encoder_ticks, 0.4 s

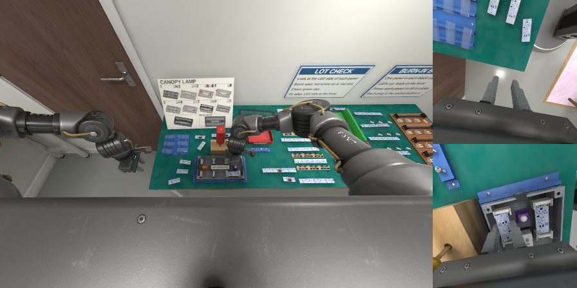R joints 65 11 -111 85 -63 -23 74, 423 -92 28, 0 0 -100, -100 0 0, 23. L joints 82 54 -120 124 -60 -24 -115, 351 349 143, 1 0 -100, -100 0 -1, 28. Torso joints 865. Base. Camera 114 0 782, 48 0 -88, 0 -100 0
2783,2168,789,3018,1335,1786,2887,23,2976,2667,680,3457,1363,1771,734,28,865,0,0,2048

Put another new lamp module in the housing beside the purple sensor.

2781,2168,786,3019,1338,1783,2882,38,2914,2516,681,3423,1361,1786,940,36,865,0,0,2048
